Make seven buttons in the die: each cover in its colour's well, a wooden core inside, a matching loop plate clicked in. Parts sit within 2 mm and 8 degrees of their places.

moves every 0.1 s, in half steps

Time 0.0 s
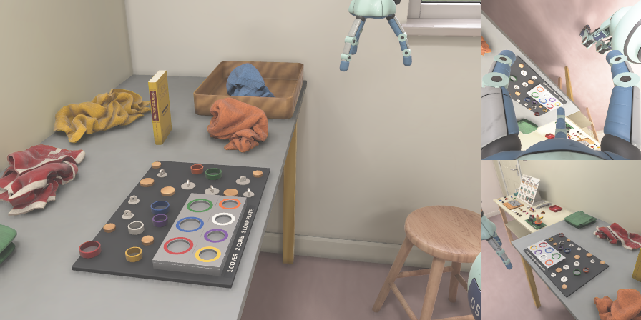C526 R567571524500600500520500402142t500418647i571541647m429541647e613508450

hold
B501499500
B504495500
B509489500
B514483500
B518478500
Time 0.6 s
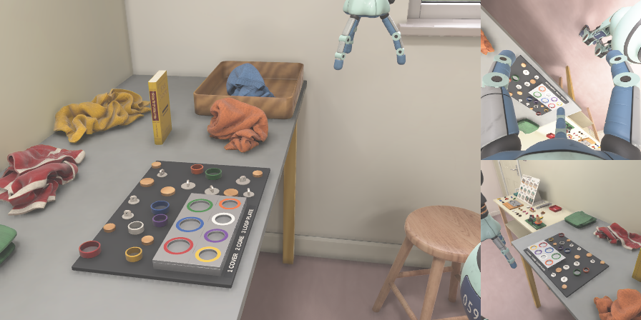C526 R563570527500600500520500402142t500418647i571541647m429541647e609508454

B521475500
B523472500
B526468500
B528466500
B530464500
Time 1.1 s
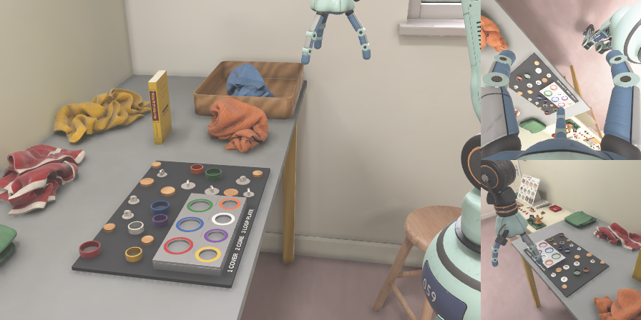C526 R546571541500600500520500402142t500418647i571541647m429541647e593508467

B530464500
B529464500
B528466500
B527467500
B525470500
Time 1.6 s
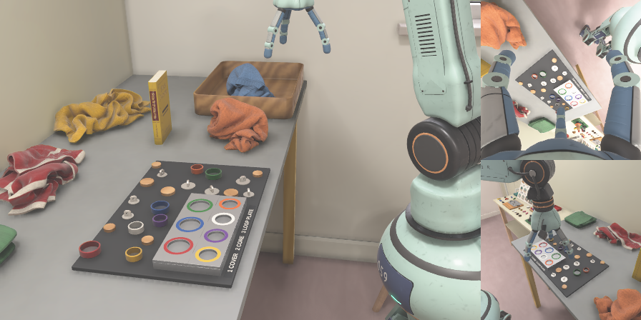C526 R529571555500600500520500402142t500418647i571541647m429541647e573508483

B522474500
B518478500
B515482500
B510487500
B506492500
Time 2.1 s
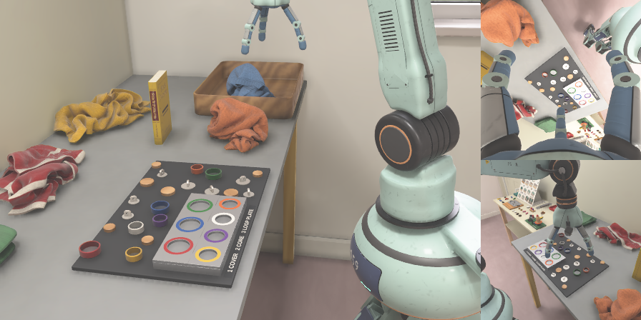C526 R515571566501600500520500402142t500418647i571541647m429541647e562508492

hold
hold
hold
hold
hold
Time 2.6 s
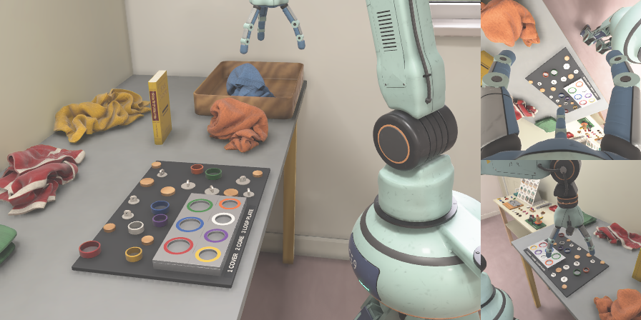C526 R515571566500600500520500402142t500418647i571541647m429541647e561508492

hold
hold
hold
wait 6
R489510494t500508500i493496500m507496500
R479520488500502500500t500512500i490494500m510494500
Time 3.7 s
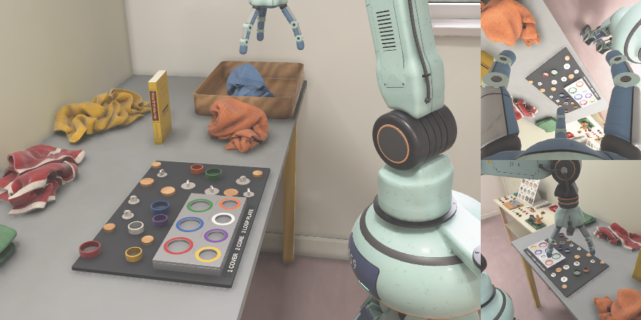C526 R514571566500600500520500402142t500420647i569540647m431540647e561508492

R466534481t500511500i490495500m509495500
R456544476500504500500t500508499i491495499m509495499
R452552472t500506500i491495500m509495500
R449556472500502500500t500505500i491494500m509495500
R449560472500502500500t500506500i490494500m510494500
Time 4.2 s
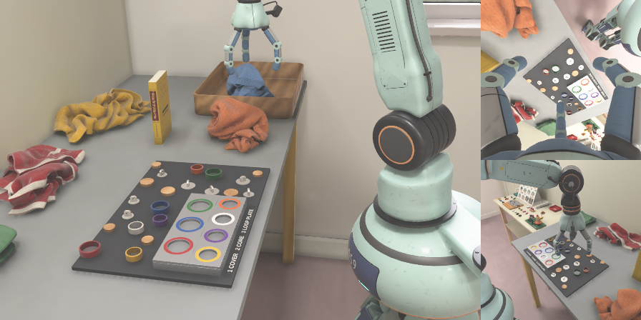C526 R502584559501600500518500402109t500435647i553531647m447531647e557509493

R449564472499504501500t500507500i490494500m510494500
R453564474t500508500i490494500m510494500
R457566475501502501500t500508500i490494497m510494498
R460570475501502501500t500508500i490494493m510494494
R462570479t500508500i490494490m510494490
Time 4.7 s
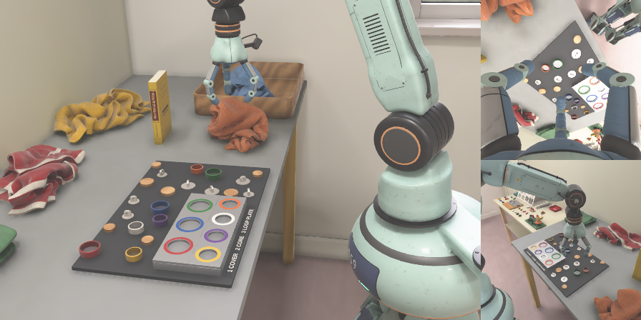C526 R489602552501600500515500401076t500447647i536521644m463521644e550512496

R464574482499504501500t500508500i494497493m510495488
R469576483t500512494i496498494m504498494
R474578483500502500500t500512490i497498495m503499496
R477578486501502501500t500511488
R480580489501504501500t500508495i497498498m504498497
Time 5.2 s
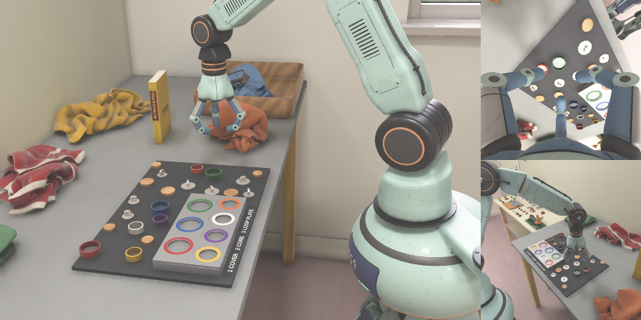C526 R481621548501600500513500401052t500463639i528516634m472516634e540517501

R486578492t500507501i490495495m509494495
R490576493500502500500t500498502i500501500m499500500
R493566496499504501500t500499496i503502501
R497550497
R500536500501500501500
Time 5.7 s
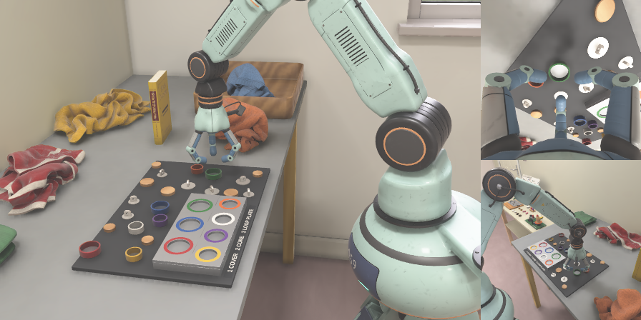C526 R478641546501600499510499400046t500468635i526515632m474515632e531524506

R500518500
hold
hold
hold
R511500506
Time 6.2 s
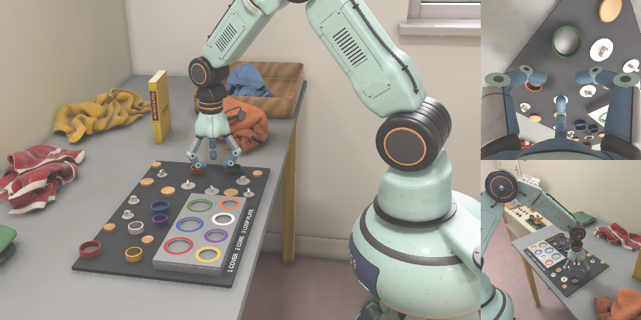C526 R478645546500600500510500401047t500468633i528516633m473516632e530525506

R523500511
R537502519
R547506526
R546514525
R536520518
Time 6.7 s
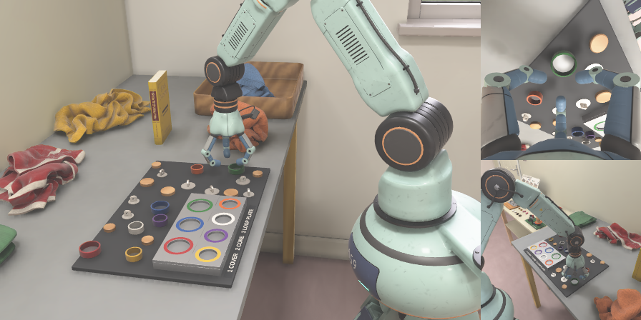C526 R487646551500600500510500401048t500468633i528516633m473516632e534523509

R519514510
hold
hold
hold
R506500503
R510500504
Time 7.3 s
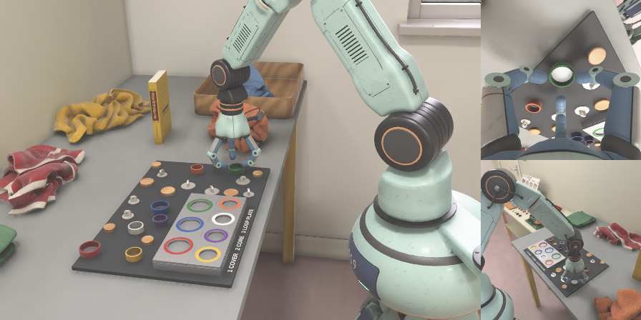C526 R491648553500600500510500401048t500468633i528516633m473516632e534523510

R509500503
hold
hold
hold
R500510500
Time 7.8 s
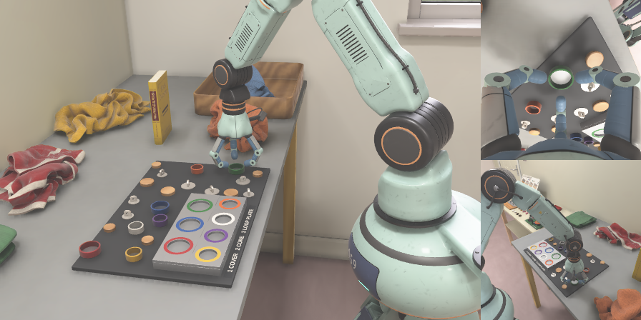C526 R492648553500600500510500401048t500468633i528516633m473516632e534523510

R500520500499500501500
R499520501
R499512501
R500506500
hold
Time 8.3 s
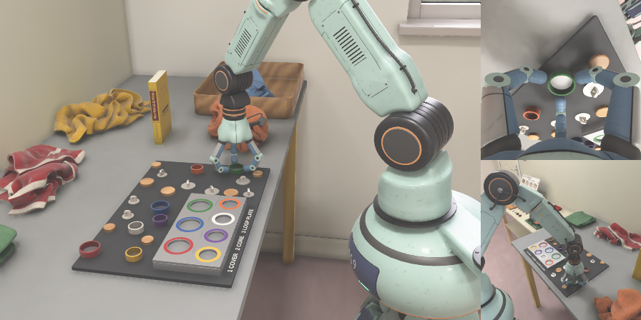C526 R491652554500600499510499401048t500468633i528516633m473516632e533525512

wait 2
Rt500504500i496497500m504498500
hold
Ri496497500m504498500
Rt500506500i496498500m504497500
Rt500503499i498499499m502499499
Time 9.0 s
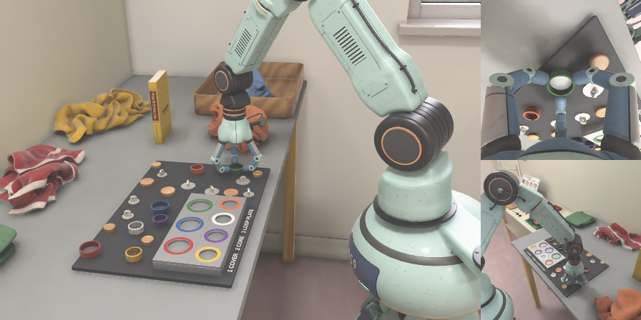C526 R491652554500600499510499401040t500472633i524514633m476514633e533525512

Rt500505498i495497497m505497497
Rt500506497i492495495m508495495
Rt500506497
R499496499
R499486499
